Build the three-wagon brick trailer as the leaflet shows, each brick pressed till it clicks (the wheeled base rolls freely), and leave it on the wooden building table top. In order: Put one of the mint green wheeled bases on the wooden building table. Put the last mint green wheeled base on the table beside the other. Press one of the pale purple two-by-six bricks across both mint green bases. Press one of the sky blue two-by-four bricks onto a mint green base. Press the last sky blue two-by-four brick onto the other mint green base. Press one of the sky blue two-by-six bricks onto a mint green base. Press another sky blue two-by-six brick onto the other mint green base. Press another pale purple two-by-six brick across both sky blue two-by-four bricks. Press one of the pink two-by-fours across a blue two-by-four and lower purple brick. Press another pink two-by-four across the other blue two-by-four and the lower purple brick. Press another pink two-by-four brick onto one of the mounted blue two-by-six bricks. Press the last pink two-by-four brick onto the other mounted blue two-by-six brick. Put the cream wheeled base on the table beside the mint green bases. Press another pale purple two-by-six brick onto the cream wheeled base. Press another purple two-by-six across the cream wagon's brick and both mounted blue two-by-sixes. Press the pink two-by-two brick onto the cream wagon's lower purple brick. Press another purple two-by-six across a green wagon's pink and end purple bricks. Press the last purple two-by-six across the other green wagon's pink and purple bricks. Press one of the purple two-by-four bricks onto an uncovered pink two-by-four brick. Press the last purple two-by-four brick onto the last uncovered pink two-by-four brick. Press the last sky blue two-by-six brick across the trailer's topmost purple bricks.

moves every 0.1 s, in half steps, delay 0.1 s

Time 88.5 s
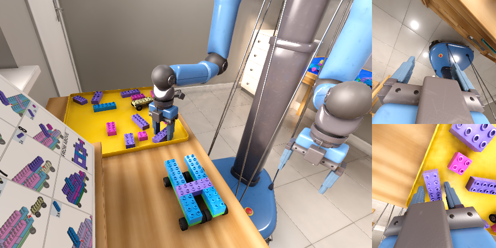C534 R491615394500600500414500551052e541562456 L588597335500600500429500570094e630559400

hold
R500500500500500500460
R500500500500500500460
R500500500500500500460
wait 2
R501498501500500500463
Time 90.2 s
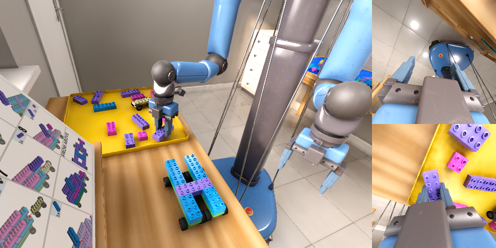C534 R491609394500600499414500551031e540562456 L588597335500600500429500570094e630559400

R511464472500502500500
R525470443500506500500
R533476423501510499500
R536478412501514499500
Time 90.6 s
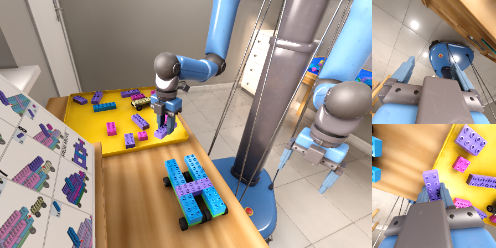C534 R495603383500600500416500554031e536561449 L588597335500600500429500570094e630559400

R537480410500518500500
R537482410499522499500
R539484409499524499500
R539486409499526499500
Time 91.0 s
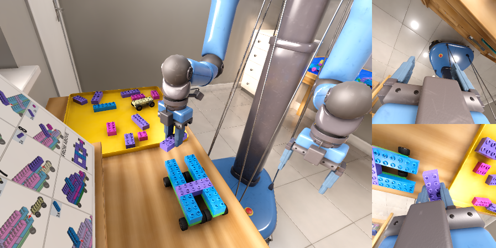C534 R504599363500600501426500567031e532558435 L588597335500600500429500570094e630559400

R539486409497526500500
R537488408497526500500
R539488409500526500500
R537490410500526500500
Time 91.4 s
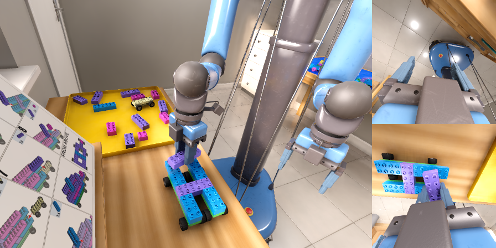C534 R512596342500600501441499581031e531552418 L588597335500600500429500570094e630559400

R537492410499526499500
R536492415499522499500
R532496425497518500500
R525500437497516500500
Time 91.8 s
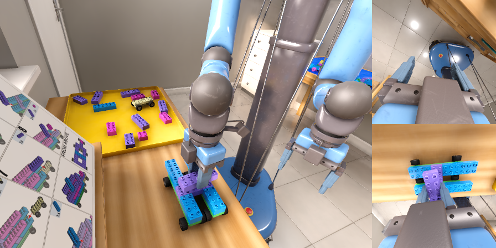C534 R520595324500600500456500590031e533543402 L588597335500600500429500570094e630559400

R519504452499512499500
R515506464500506500500
R507504482
hold
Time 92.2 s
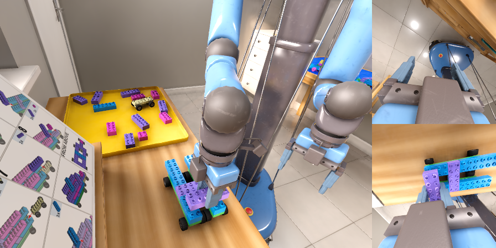C534 R523596315500600501462499592031e533536394 L588597335500600500429500570094e630559400

hold
hold
hold
hold
hold
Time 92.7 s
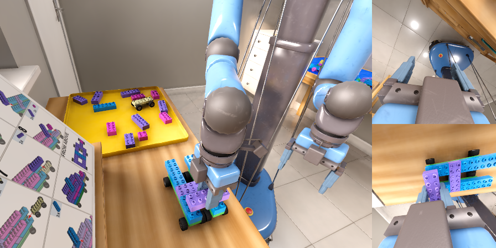C534 R523596315500600500461500592031e533536395 L588597335500600500429500570094e630559400

hold
hold
R501518501
R503536500
R501532499
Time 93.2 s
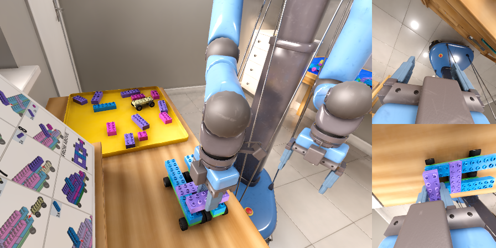C534 R524600316500600501461499592031e533536394 L588597335500600500429500570094e630559400

R501518499
R499510499
R497508500
R500512503
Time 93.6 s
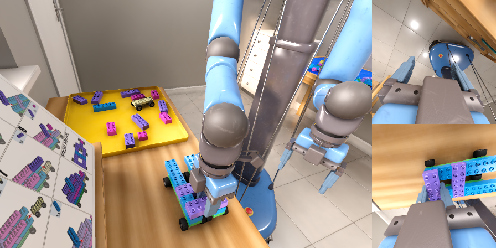C534 R524603315500600500462500592031e533536394 L589597335500600500429500570094e630559400

R500520506
R502528510503500500500
R502536513504500499500
R503532511504500499500
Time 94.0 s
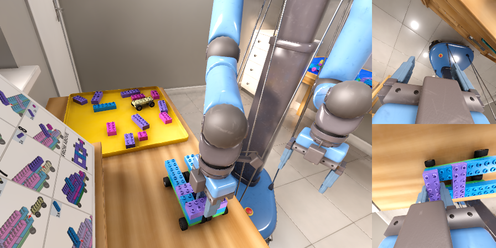C534 R523604315499600500462500592031e533535394 L588597335500600500429500570094e630559400

hold
hold
hold
hold
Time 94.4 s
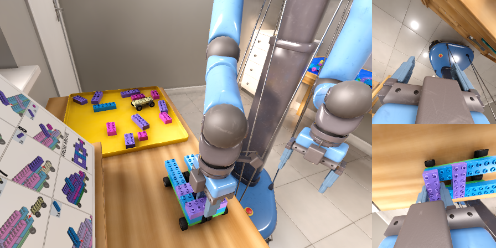C534 R523604315499600500462500592031e533536394 L589597336500600500429500570094e630559400

hold
R500516506501500499500
R500502500501500499510
R503500497
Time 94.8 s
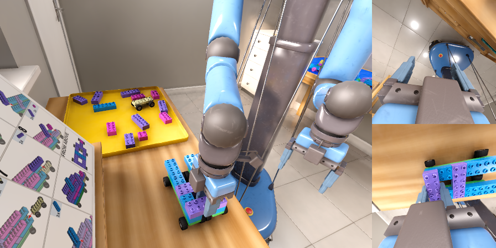C534 R523604316500600500462500592031e533536394 L588597335500600500429500570094e630559400

R501498499
hold
R499494501
R500478500
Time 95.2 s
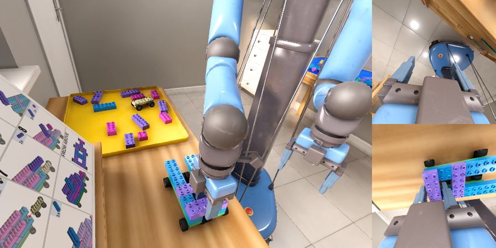C534 R524603315500600500462500592041e533536394 L588597335500600500429500570094e630559400

R497460503500498500511
R480456520500488500500
R459460542500478500500
R443472559500474500500
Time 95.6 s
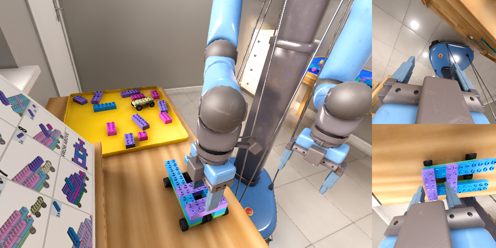C534 R517593321500600499451500587052e532540399 L588597335500600500429500570094e630559400

R433486569500470500500
R427494572500468500500
R427498572501468501500
R427504572501466501500
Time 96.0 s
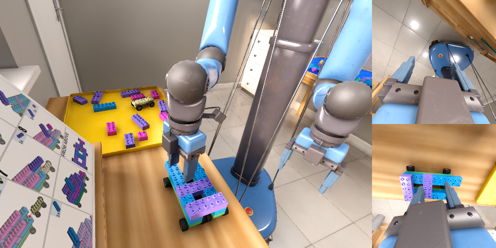C534 R504592335500600499434501575052e527548411 L588597335500600500429500570094e630559400

R427506572503464500500
R429506573503464500500
R429508573501464501500
R429510573500464500500
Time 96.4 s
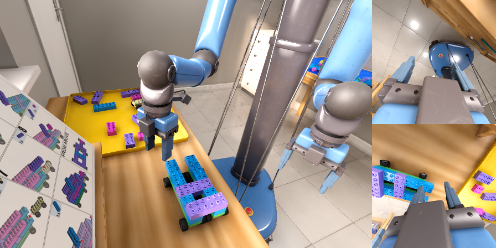C534 R488593351500600500416500554052e523552421 L588597335500600500429500570094e630559400

R429510570500462500500
R429512570501462501500
R429512570501462501500
R432514570501464501500
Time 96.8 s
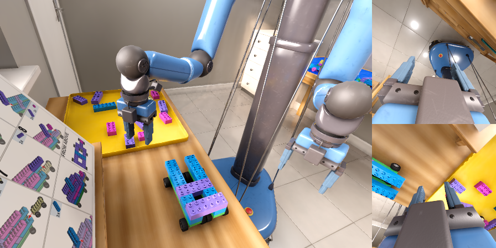C534 R472596367501600500404501527052e519554429 L588597335500600500429500570094e630559400

R430514569500464503500
R429514570501464501500
R430516572500464500500
R432518567500466500500
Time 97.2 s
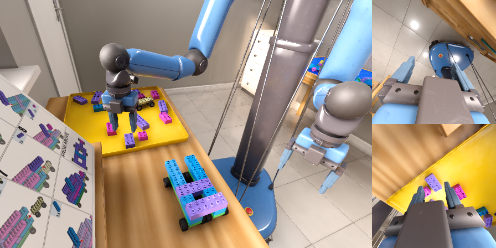C534 R454600385501600499400501496052e515555434 L588597335500600500429500570094e630559400

R436520566501466501500
R443516556500468503500
R452514546500470503500
R464514534501472501500
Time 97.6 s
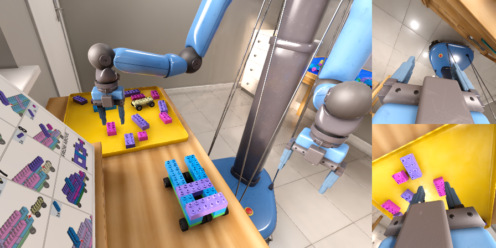C534 R443603396500600499403500475052e510554438 L588597335500600500429500570094e630559400

R475514526501476501500
R486508514500486500500
hold
R500500500
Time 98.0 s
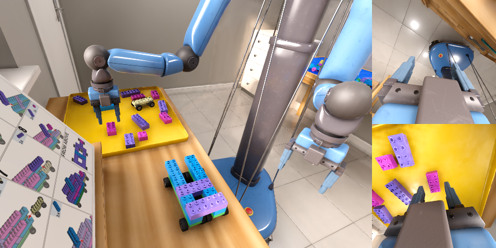C534 R440605399500600500407500464052e509553439 L588597335500600500429500570094e630559400

hold
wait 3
R501514501500498500500
R503528500
R503532500
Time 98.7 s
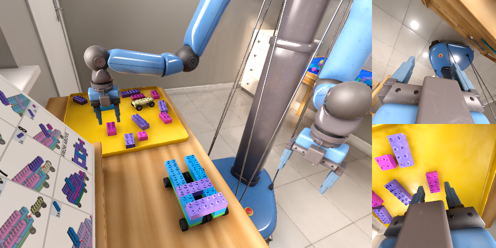C534 R440608399500600500407500463052e509554439 L588597335500600500429500570094e630559400

R500532500
R500526500
R500518500
R501510501
